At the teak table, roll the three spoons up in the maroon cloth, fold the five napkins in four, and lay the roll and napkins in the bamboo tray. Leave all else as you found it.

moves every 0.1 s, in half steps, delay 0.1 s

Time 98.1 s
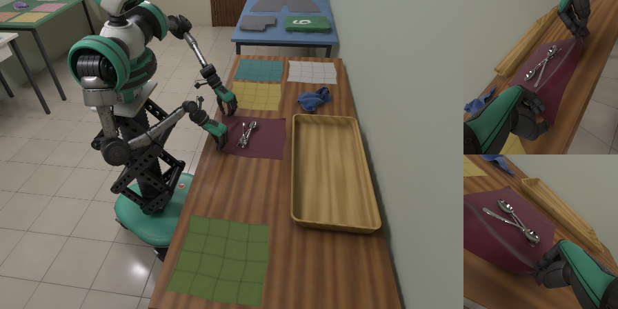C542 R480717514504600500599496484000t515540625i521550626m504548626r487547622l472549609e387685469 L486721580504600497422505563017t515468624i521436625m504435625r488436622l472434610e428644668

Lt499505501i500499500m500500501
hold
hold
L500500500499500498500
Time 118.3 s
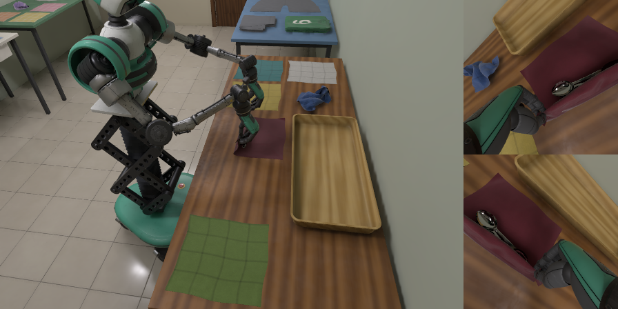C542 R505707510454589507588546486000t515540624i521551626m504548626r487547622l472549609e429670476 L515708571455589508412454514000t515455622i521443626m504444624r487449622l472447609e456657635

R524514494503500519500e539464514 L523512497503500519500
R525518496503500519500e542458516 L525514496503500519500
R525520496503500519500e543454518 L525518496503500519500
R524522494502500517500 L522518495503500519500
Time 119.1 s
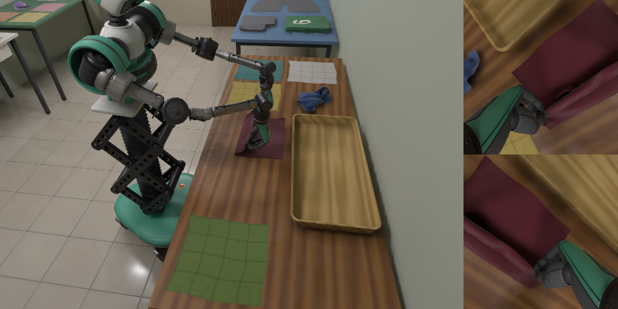C542 R513713509434575511574566488000t515541624i521551626m504548626r487547622l472549609e444654485 L523713570434575511426434512000t515455622i521443626m504444624r487449622l472447609e465652615

R502502499500500500500 L500500500
R500500500
hold
L500500500
hold
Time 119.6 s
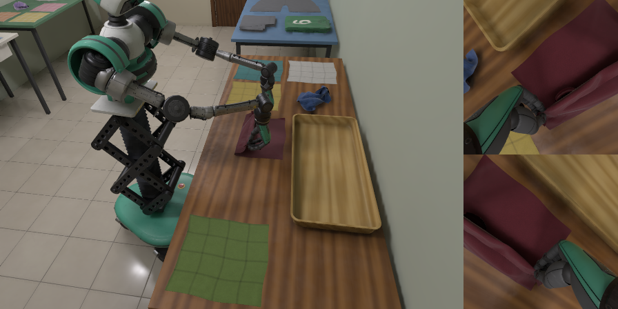C542 R513714509434575511574567488000t515541624i521551626m504548626r487547622l472549609e445653487 L523714570434574511427433512000t515455622i521443626m504444624r487449622l472447609e466652613

R500502500 L500502500
R500504500499500503500 L502504499
R502508499 L506508499499500503500
R504512500500500504500 L510512497500500504500
R504514498 L508514498
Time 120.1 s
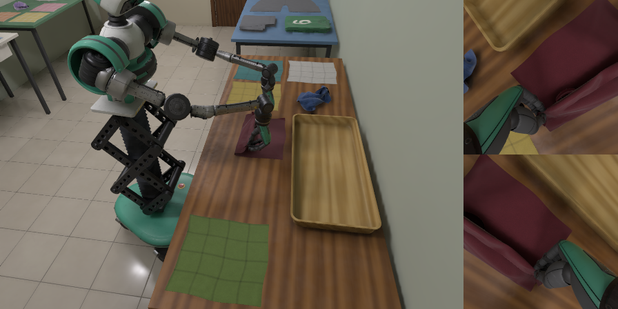C542 R514715509433574511573568488000t515541624i521551626m504548626r487547622l472549609e446652488 L524715570433574511427432512000t515455622i521443626m504444624r487449622l472447609e466652612

R502512499502500504500 L506512499502500504500
L504506500
R500502500
R500500500
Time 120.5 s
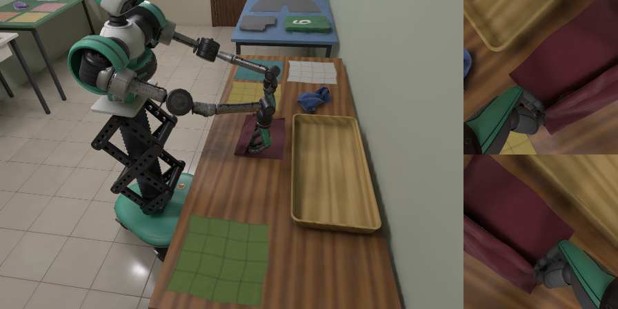C542 R514717509431572512571569489000t515541624i521551626m504548626r487547622l472549609e448649491 L525717569431572511429430511000t515455622i521443626m504444624r487449622l472447609e467650607

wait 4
Rt502522491
Rt502515494i499491496m500497497r500503500l500503500
R500500500t501504498i500500499m500504498r500507500l500507500
Rt500497500i500505499m500508499r500508500l500508500
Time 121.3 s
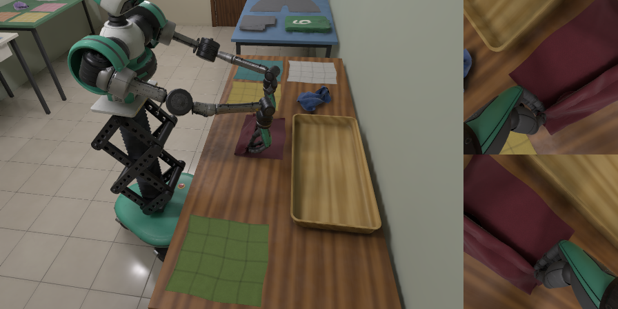C542 R514717509432572511571569489000t515541624i521551626m504548626r487548622l472549609e448649491 L525717569432572511429431511000t515455622i521443626m504444624r487449622l472447609e467650607

Rt500496500i500504499r500507500
Rt500495501i499503499m501506500l500504500
R500498500t500495500i500504500m500504500r500504500l500504500
Rt500497500
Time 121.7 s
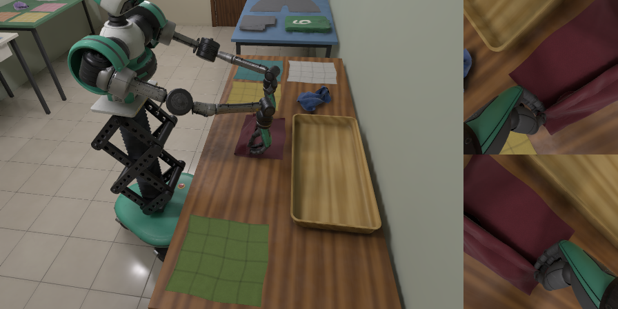C542 R514717509432572511571569489003t515538624i521556625m504556625r487556622l472557609e448649491 L525717569432572511429431511000t515455622i521443626m504444624r487449622l472447609e467650607

Rt500497500i500503500m500503500r500504500l500504500
R501500497
Rt500496500i500504500m500503500r500504500l500504500
R501498497
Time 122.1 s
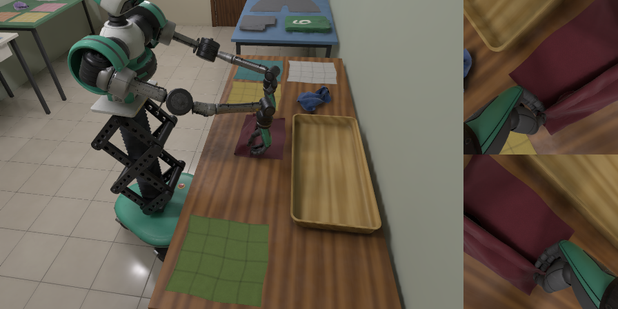C542 R514717508432572511571569489010t515534624i521559625m504560625r487560622l472562609e448649491 L525717569432572511429431511000t515455622i521443626m504444624r487449622l472447609e467650607

R501498497t500496500i500504500m500503500r500504500l500504500
Rm500503500
R500500496t500497500i500503500m500504500r500503500l500503500
R499500489
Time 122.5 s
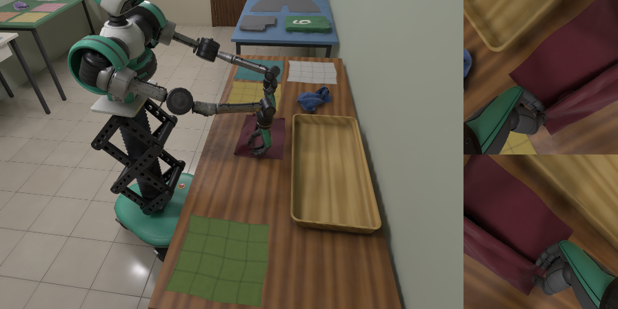C542 R514717508432572511571569489018t515530624i521564625m504563625r487564622l472566609e448648491 L525717569432572511429431511000t515455622i521443626m504444624r487449622l472447609e467650607

R497498481499500498500t500497500i500503500m500503500r500502500l501503500
R495498473r500502500
R494498467498500496500t500497500i500502500m500502500r500503500l500503500
R495498464500500496500r500502500
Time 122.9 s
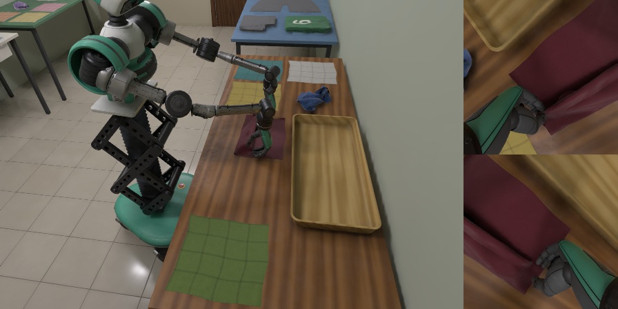C542 R514717505432573511572569488024t515527624i521567625m504567625r487567622l473569609e447650488 L525717569432572511429431511000t515455622i521443626m504444624r487449622l472447609e467650607

R495496464499500494500t500497500i500502500m500502500r500502500l500502500e482516457
R495496469499500494500
R495494478498500492500t501496500i500504500m500504500r500504500l500504500
R494490488499500489500l500503500
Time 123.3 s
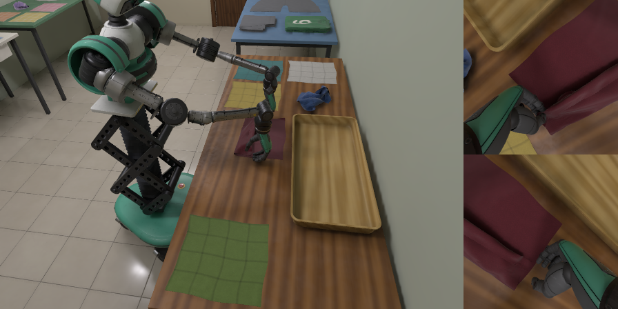C542 R513716498435576510575565488029t514525624i521569625m504569625r487569622l473571609e444654481 L525717569432572511429431511000t515455622i521443626m504444624r487449622l472447609e467650607

R489484492498500483500t500496500i500504500m500504500r500504500l500504500
R486476494497500477500t500497500i500503500m500503500r500503500l500503500
R482470496497500472500t500496500i500504500m500504500r500503500l500504500
R481468499497500472500t500496500i500504500m500504500r500504500l500504500
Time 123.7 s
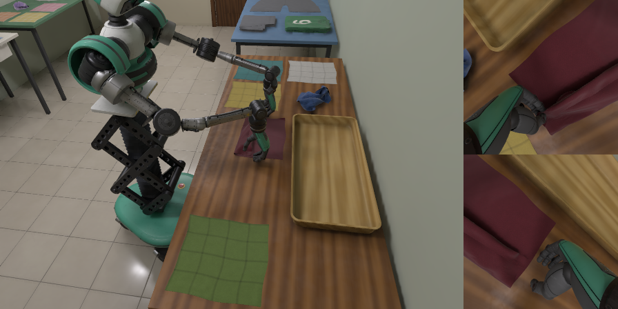C542 R512714495444583509582556487037t515521624i521573625m504573625r487574622l473576609e437660472 L525717569432572511429431511000t515455622i521443626m504444624r487449622l472447609e467650607

R480472501496500475500
R485478501496500479500t500496500i500504500m500504500r500504500l500504500
R489484501497500486500
hold
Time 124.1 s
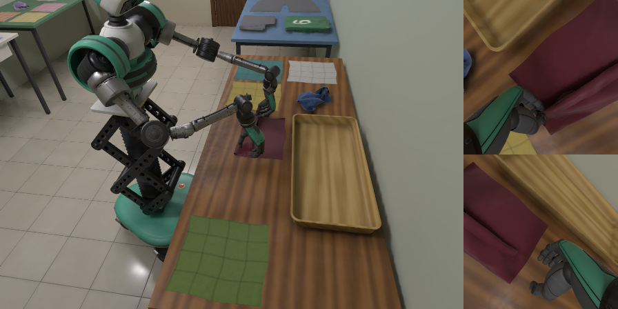C542 R509709495460592506590540485045t515517624i521577625m504577625r487578622l472580609e428665464 L525717569432572511429431511000t515455622i521443626m504444624r487449622l472447609e467650607

R498496501
hold
hold
hold
Lt502489496i500512496m500503499l500499500
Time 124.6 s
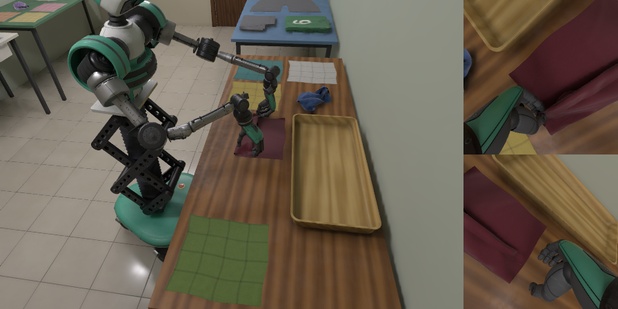C542 R508707495463593505592537485049t515515624i521579625m504580625r487579622l472582609e427665463 L525717569432572511429431511000t515455622i521443626m504444624r487449622l472447609e467650607

L500500500t501497499i500507498m500501500r500497500l500497500
L501500502t500507502i500501499m500498501r500493500l500494500
Lt499510502i500499499m500497500r500493500l500494500
Lt499511503m500497501r500495500l500495500
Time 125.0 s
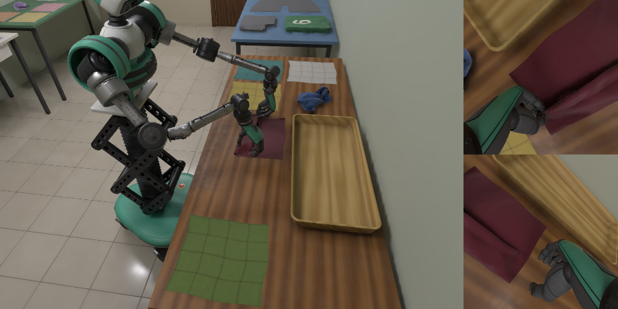C542 R508707495463593506591537485049t515515624i521579625m504580625r487579622l472582609e427665463 L525717569432572511429431511000t515458623i521444625m504443625r488445622l472443609e467650606

Lt500506501m500499500
L501500502t500504500i500497500m500498500r500497500l500497500
Lt501500500i500499501m499500500r500499500l500499500
L501500502t500503500i500496500m500496500r500496500l500496500
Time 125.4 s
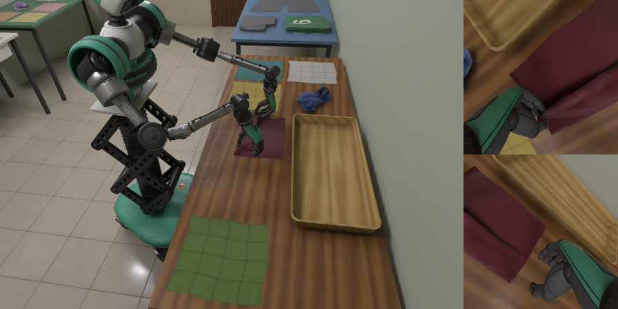C542 R508707495463593506591537485049t515515624i521579625m504580625r487579622l472582609e427665463 L525717570432572511429431511010t515466624i521441625m504441625r487440622l472439609e467650606

L501500502t500501500i500499500m500499500r500499500l500499500
L502500504t500504500i500495500m500495500r500495500l500495500
L502500504t500501500i500499500m500499500r500499500l500499500
L502498508t500504500i500496500m500496500r500496500l500496500
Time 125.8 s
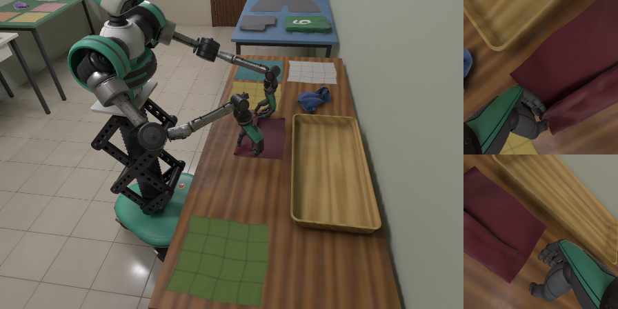C542 R508707495463593506591537485049t515515624i521579625m504580625r487579622l472582609e427665463 L525717570432572511429431511016t515469624i521438625m504438625r487437622l472435609e467650606

L502498512t500501500i499500500m500500501r500500499l501500500
L504498521499500498500t500504500i500496500m500496500r500496500l500496500
L505498527500500496500t500501500i500499500m500499500r500499500l500499500
L504496534500500496500t500504500i500496500m500496500r500496500l500496500
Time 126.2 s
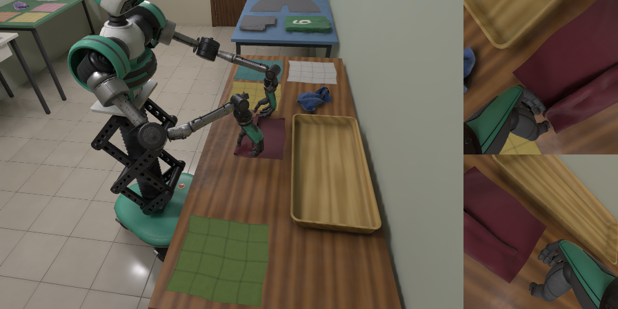C542 R508708495463593506591538485049t515515624i521579625m504580625r487579622l472582609e427665463 L526717573432573511428431512022t515471624i521435625m504435625r487434621l472433609e467650608

L505496536499500494500t500501500i500499500m500499500r500499500l500499500
L505496536499500494500t500504500i500496500m500497500r500496500l500496500
Rr500501500 L505494531499500494500t501500500i501500500m500500499r500500501l500499500
R497500504501500497500t500498500i500501500m500501500r500502500l500501500 L499494528498500492500t500503500i500497500m500497500r500497500l500497500
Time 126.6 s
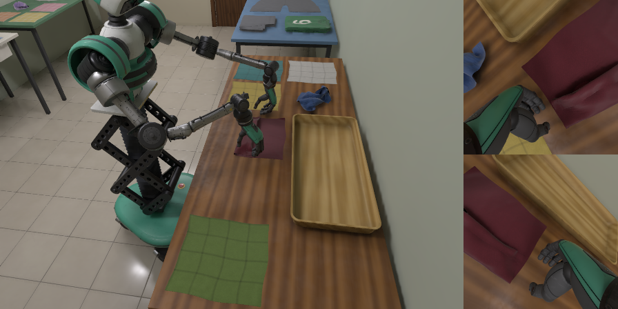C542 R508707495463593506591538485049t515515624i521579625m504580625r487579622l472582609e427665463 L527717580435576511425434512027t515474624i521432625m504432625r487431621l472430609e466651615

R495498507t500499500m500500501r500501500 L494492523496500488500t500501500i499500500m500499500r500499500l501500500
R488496515499500494500t500497500i500503500m500502500r500502500l500503500 L483488524496500484500t500504500i499497500m500496500r500497500l500497500
R481492524499500489500t500499500i500501500m500501500r501500500l500501500 L473484526497500481500t500501500i500499500m500499500r500499500l500499500e467508583
R475492534498500483500t500497501i500503501m500503500r500503500l500503500 L460482528497500477500t500503500i500496500m500497500r500497500l500496500
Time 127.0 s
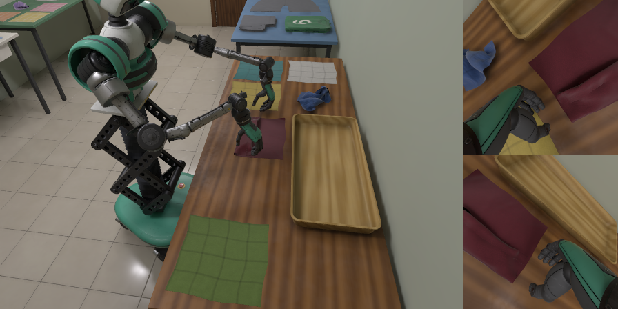C542 R507707497466594505593535485053t515513624i521581625m504581625r487581622l472584609e426666463 L526715585443581510420442513032t515476624i520430625m504430625r487429622l473428609e462653625

R469492541497500481500t500500501i500500501m500501500r500501500l500500499 L452480529495500473500t500501500i500499500m500499500r500499500l500499500
R466490547496500479500t500497500i500503500m500504500r500504500l500503500 L443476530493500470500t500503500i500497500m500497500r500497500l500497500
R463488551497500477500t500499500i500500499m500501500r500501500l500501500 L438474528495500469500t500501500i501500500m500499500r500499500l500500499
R461488554496500475500t500496500i500504500m500504500r500504500l500504500 L433474528494500467500t500503500i500497500m500497500r500497500l500497500
